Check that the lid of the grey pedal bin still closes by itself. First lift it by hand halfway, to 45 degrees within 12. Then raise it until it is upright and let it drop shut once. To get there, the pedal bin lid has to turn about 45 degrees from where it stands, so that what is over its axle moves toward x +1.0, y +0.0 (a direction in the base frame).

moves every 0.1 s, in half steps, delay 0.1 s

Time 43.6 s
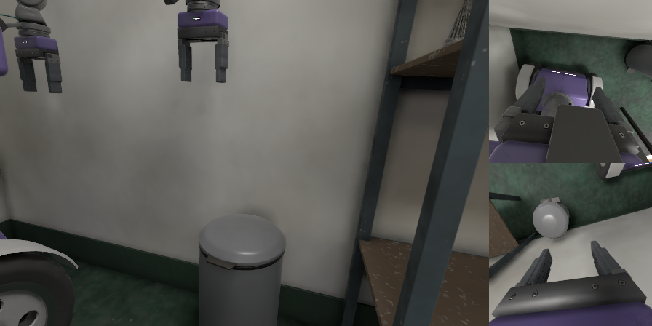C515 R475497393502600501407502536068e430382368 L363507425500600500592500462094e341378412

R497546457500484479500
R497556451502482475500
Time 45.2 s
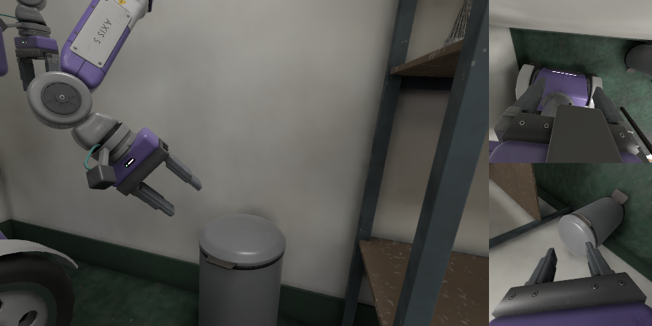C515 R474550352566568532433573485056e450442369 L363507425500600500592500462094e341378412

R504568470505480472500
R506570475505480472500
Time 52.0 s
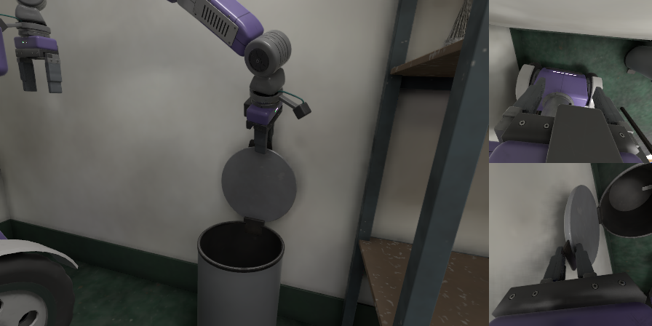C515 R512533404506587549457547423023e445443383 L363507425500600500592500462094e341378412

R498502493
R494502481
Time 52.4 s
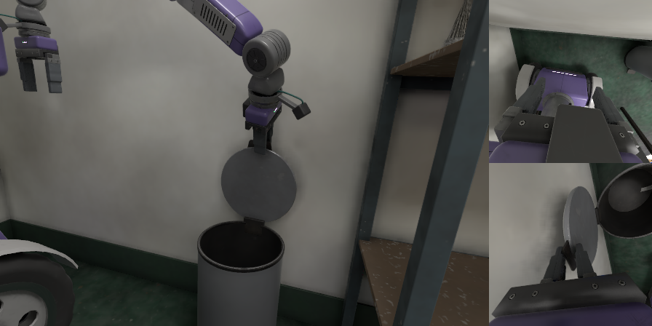C515 R511534401507586550457548423023e446442383 L363507425500600500592500462094e341378412

R467522439
R467526434
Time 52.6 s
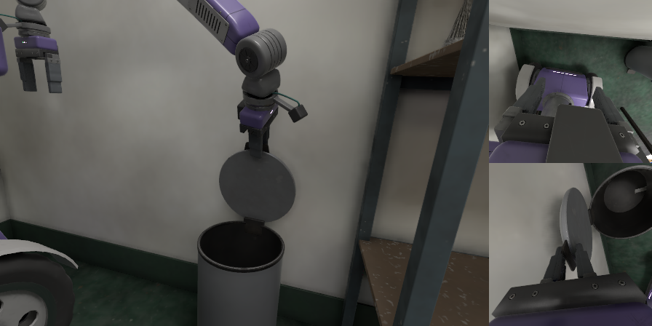C515 R508535395507586550457548423023e446440382 L363507425500600500592500462094e341378412

R473514441e506502489
R478500451499500502540
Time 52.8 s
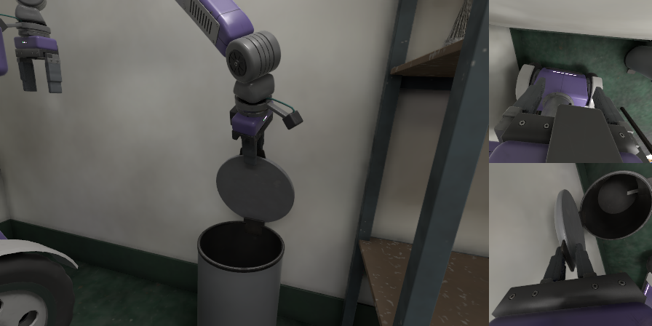C515 R505537388507586550457548423023e447439381 L363507425500600500592500462094e341378412

R484478459499500502540
R489462463500500500540
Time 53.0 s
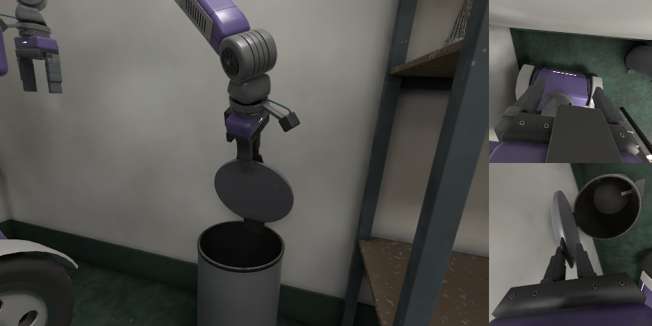C515 R502537383507586550457548423023e447439380 L363507425500600500592500462094e341378412

R490454467500498500540
R491448470500498500540
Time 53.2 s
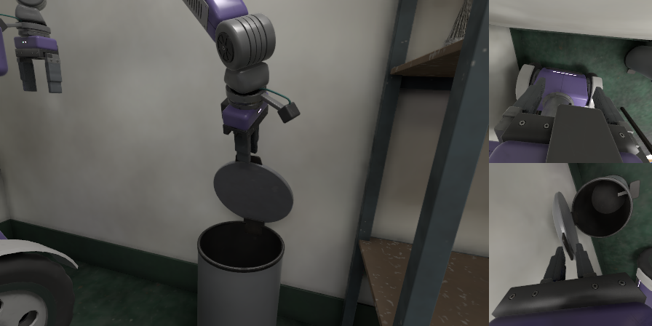C515 R501532379507586550457548423027e447435379 L363507425500600500592500462094e341378412

R490446472500500500540
R492448474500500500540
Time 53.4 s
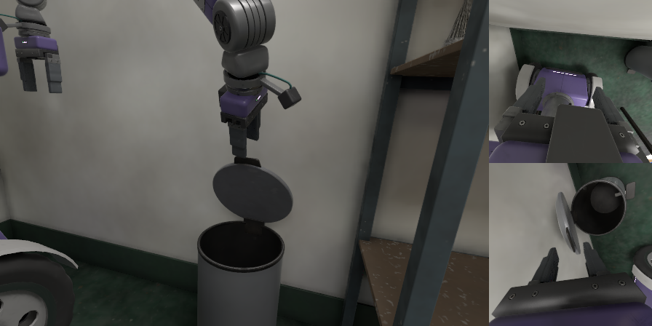C515 R500526375507586550458548423056e447430379 L363507425500600500592500462094e341378412

R494460479499500502531
R496474486
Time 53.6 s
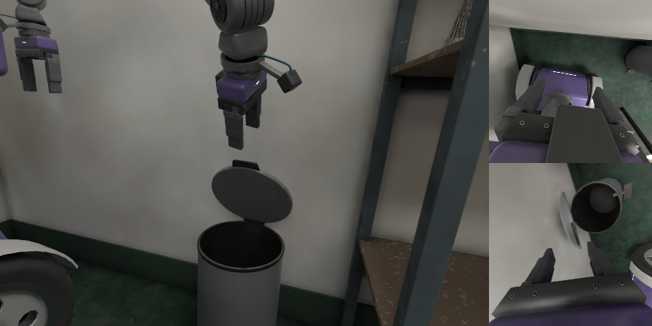C515 R499520372507586550457548423070e447426379 L363507425500600500592500462094e341378412

R498488493
hold
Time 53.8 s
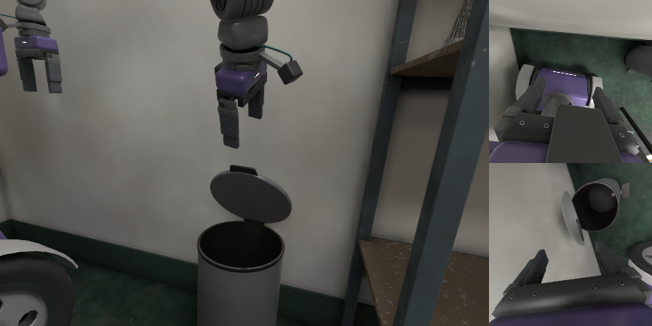C515 R499518371506587550457547423094e447423378 L363507425500600500592500462094e341378412

hold
hold
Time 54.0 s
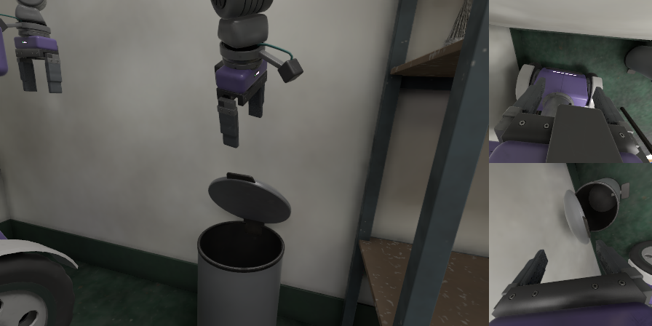C515 R499518371506587550457547423094e447423378 L363507425500600500592500462094e341378412

hold
hold
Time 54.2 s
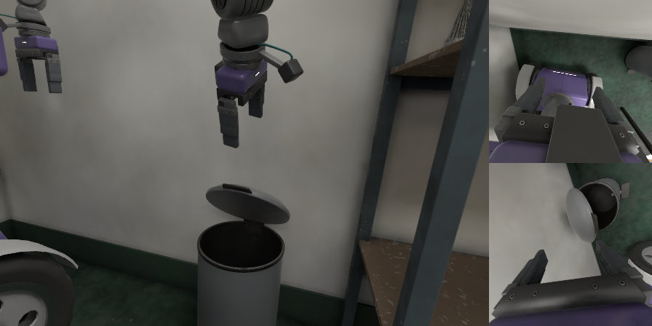C515 R499518371506587550457547423094e447423378 L363507425500600500592500462094e341378412

hold
hold
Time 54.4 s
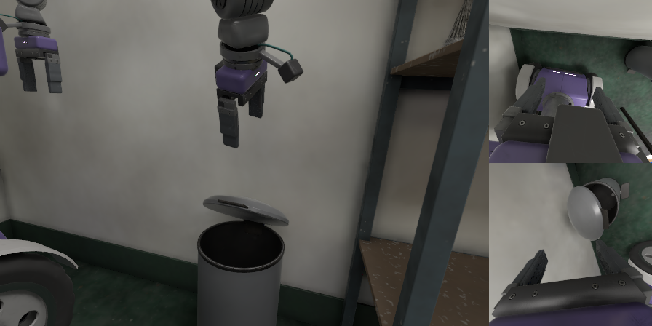C515 R499518371506587550457547423094e447423378 L363507425500600500592500462094e341378412

hold
hold
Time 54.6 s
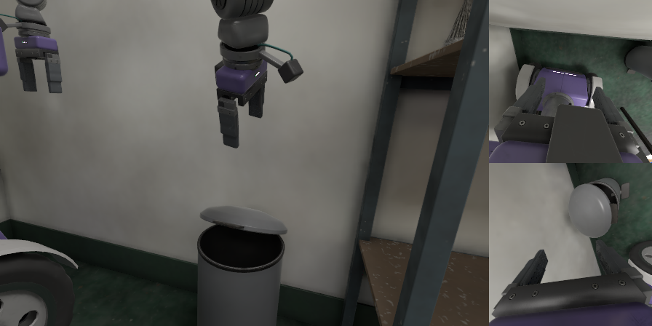C515 R499518371506587550457547423094e447423378 L363507425500600500592500462094e341378412

hold
hold
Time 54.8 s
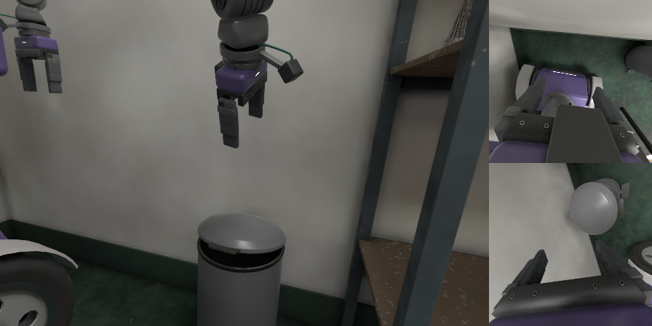C515 R499518371506587550457547423094e447423378 L363507425500600500592500462094e341378412

hold
hold
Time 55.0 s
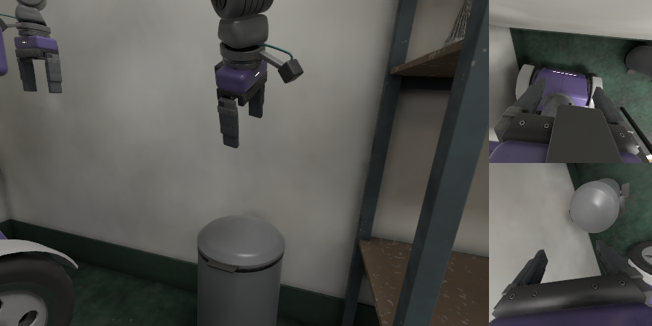C515 R499518371506587550457547423094e447423378 L363507425500600500592500462094e341378412

hold
hold
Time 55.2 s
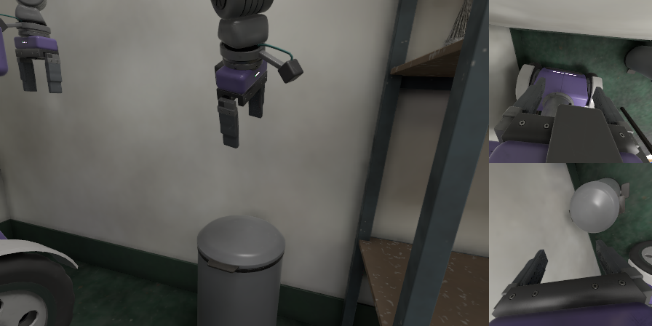C515 R499518371506587550457547423094e447423378 L363507425500600500592500462094e341378412

hold
hold
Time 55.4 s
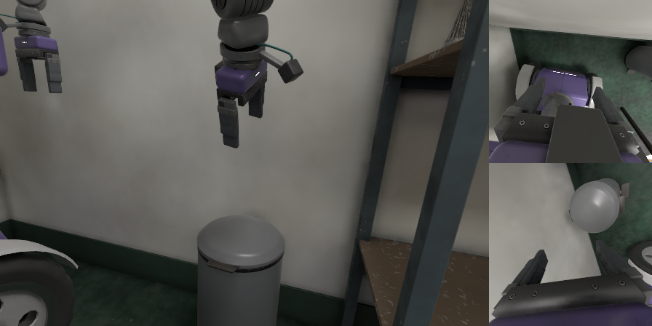C515 R499518371506587550457547423094e447423378 L363507425500600500592500462094e341378412

hold
hold
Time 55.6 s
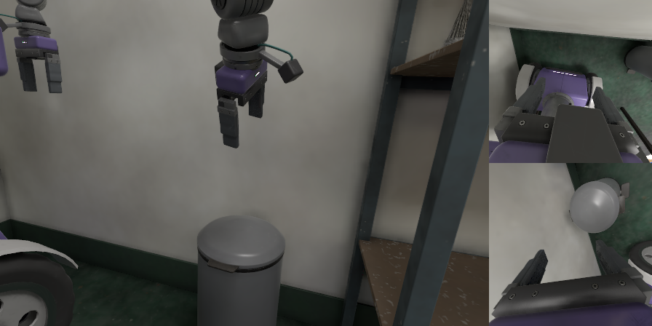C515 R499518371506587550457547423094e447423378 L363507425500600500592500462094e341378412

hold
hold
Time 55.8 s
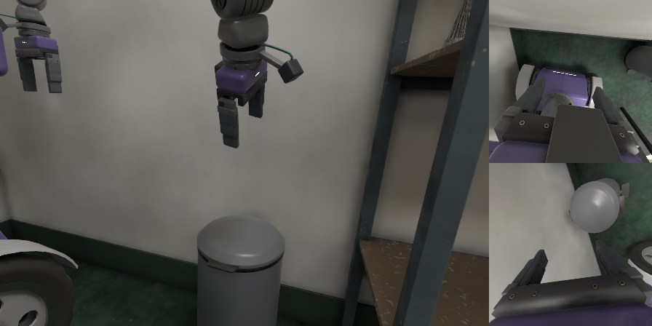C515 R499518371506587550457547423094e447423378 L363507425500600500592500462094e341378412

hold
hold
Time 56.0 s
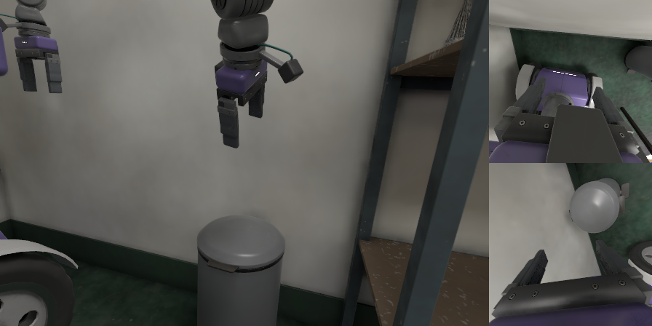C515 R499518371506587550457547423094e447423378 L363507425500600500592500462094e341378412

hold
hold
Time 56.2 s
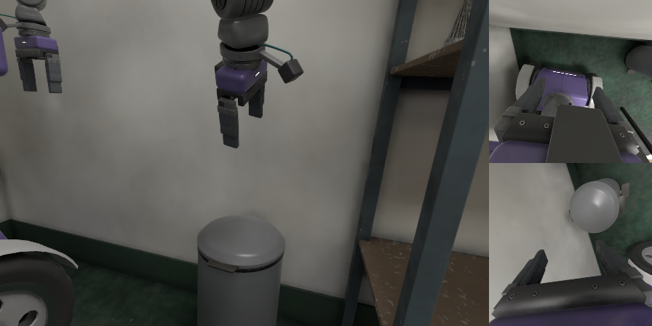C515 R499518371506587550457547423094e447423378 L363507425500600500592500462094e341378412

hold
hold
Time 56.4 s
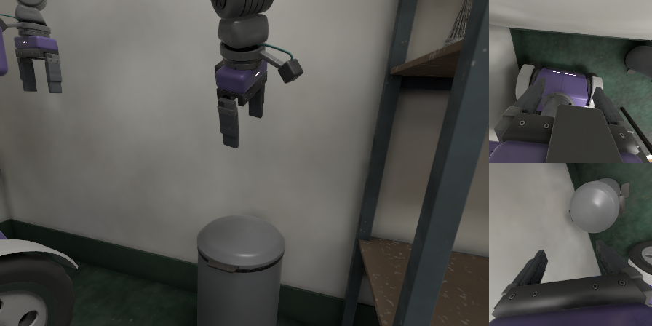C515 R499518371506587550457547423094e447423378 L363507425500600500592500462094e341378412

hold
hold
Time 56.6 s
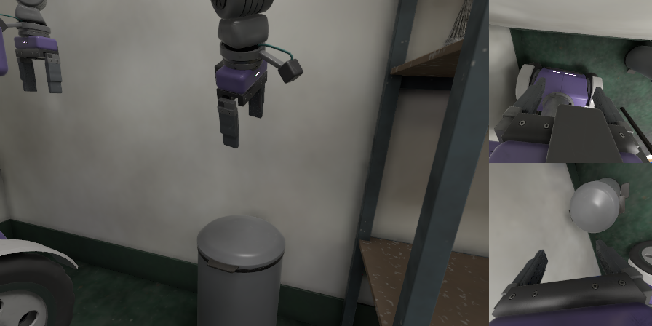C515 R499518371506587550457547423094e447423378 L363507425500600500592500462094e341378412

hold
hold
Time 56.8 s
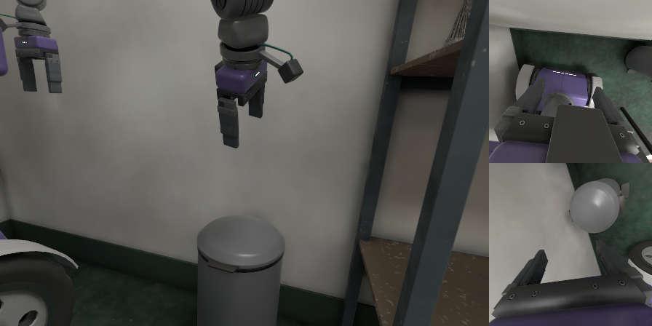C515 R499518371506587550457547423094e447423378 L363507425500600500592500462094e341378412

hold
hold
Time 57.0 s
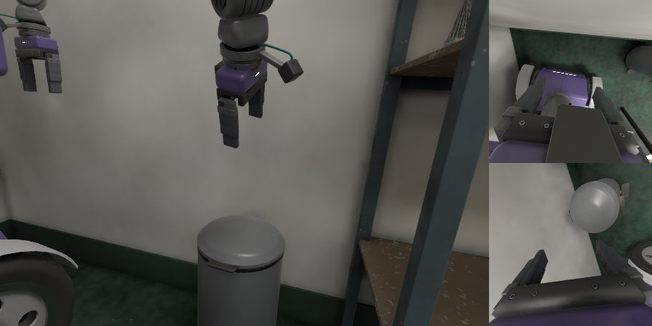C515 R499518371506587550457547423094e447423378 L363507425500600500592500462094e341378412

done
